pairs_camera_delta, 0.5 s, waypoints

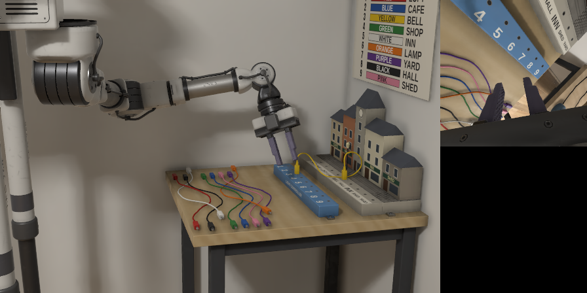R 170 30 1477, 27 95 -15, 89 -30 -35, 32. Base. Camera 517, 0 -97 -25

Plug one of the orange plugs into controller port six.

position x=-37 y=+42 z=-40 rotation rx=-22.4 ry=-20.9 rz=+6.2
